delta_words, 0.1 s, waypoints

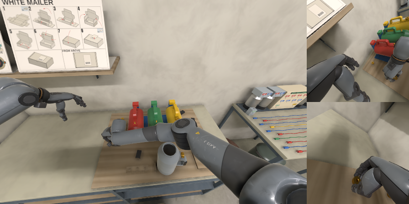R -287 664 360, 0 100 0, -92 0 40, 18, tips 17 27 123, 25 63 125, 6 61 124, -13 41 58. L -404 387 371, 0 100 0, -35 0 -94, 87, tips 17 5 123, 28 -98 125, 6 -99 125, -17 -99 121. Base. Head -5 41. Camera 724, 0 66 75, 100 0 0

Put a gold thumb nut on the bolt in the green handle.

R right 21 up 44 away 4 ccw 5 close 15t501511497i499494498m500497499r500500500 L right 1 tipaway 0 open 1t500501501i500500500m500500500r500500500 B501500500 E505501
